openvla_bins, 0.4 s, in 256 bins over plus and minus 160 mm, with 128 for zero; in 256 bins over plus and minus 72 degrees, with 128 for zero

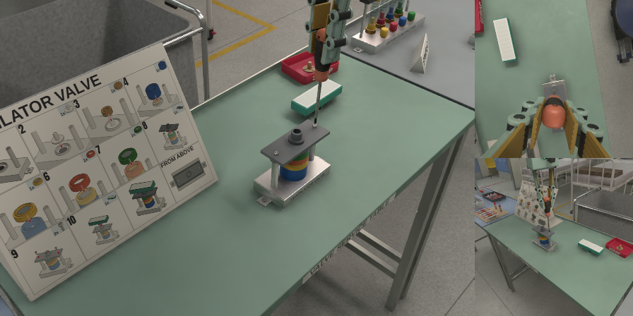R 155 -202 904, 0 76 66, 44 59 -68, 31. Camera 736, 0 -75 -66

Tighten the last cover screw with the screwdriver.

128 128 128 128 81 87 0
